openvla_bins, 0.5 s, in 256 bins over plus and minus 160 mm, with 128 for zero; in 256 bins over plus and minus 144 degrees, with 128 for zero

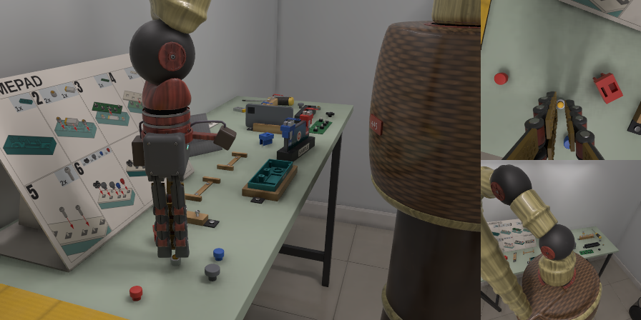R -100 122 657, 0 94 35, -2 -35 94, 11. Base. Camera 382, 0 -94 -35

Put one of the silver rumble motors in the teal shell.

129 137 131 128 128 128 21 128 128 128
